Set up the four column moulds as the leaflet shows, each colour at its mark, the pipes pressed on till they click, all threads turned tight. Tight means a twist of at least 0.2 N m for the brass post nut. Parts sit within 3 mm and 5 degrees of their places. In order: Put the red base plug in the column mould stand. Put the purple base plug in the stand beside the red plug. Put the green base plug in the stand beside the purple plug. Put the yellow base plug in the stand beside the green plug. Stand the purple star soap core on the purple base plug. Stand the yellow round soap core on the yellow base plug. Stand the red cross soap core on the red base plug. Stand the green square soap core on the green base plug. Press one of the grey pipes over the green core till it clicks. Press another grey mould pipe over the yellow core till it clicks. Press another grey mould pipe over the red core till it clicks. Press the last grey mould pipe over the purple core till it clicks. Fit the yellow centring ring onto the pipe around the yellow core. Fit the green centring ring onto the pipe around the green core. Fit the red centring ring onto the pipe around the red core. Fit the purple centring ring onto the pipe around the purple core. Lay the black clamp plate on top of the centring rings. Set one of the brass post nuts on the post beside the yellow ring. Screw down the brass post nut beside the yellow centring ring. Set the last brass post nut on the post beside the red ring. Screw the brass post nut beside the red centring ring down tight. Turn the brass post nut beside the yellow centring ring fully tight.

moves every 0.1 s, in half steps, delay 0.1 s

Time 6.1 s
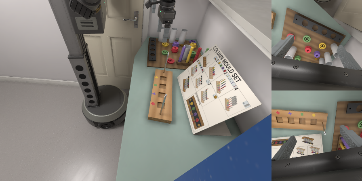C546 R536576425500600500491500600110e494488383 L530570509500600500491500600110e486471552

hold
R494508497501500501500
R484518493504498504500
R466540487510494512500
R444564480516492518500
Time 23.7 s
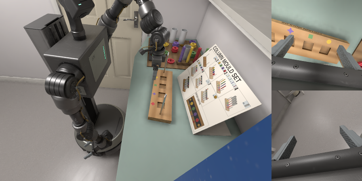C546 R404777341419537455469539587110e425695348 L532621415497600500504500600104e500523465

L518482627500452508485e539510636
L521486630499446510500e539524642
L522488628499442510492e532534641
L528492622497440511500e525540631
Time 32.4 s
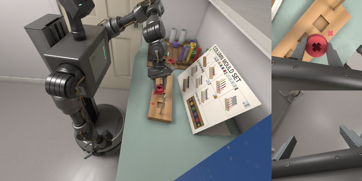C546 R404777341419537455469539587110e425695348 L537631371510594468405500468047e525555454

L518532432499502499500
L512524461
L508512486
hold
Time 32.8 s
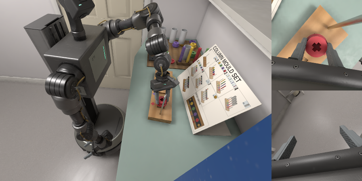C546 R404777341419537455469539587110e425695348 L539636361510594468405500469047e523560444

L501500501
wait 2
L501502501
L500504503
L500508503500498500500
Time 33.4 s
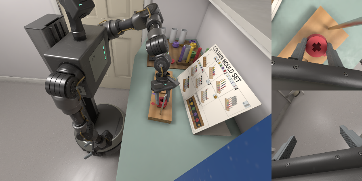C546 R404777341419537455469539587110e425695348 L539637361511594467405500469047e524560444

L500510500
L500510500
L500510500
L499510501
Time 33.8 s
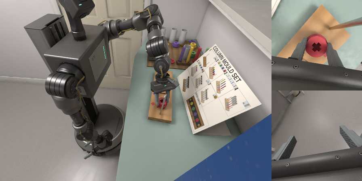C546 R404777341419537455469539587110e425695348 L539639361511594468405500468047e524561444

L499512501
L500510500
L500508500
hold
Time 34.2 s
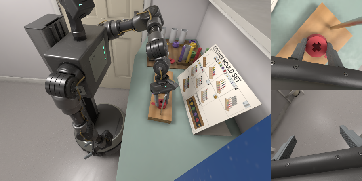C546 R404777341419537455469539587110e425695348 L539641361511594468405500468047e525563444

hold
L500502500500500500510
hold
hold
hold
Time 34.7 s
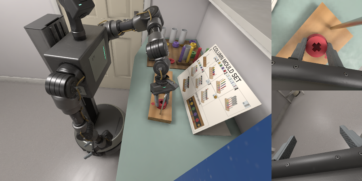C546 R404777341419537455469539587110e425695348 L539641361511594468405500468057e525563444

hold
hold
L500486500
L500472503
L505460510
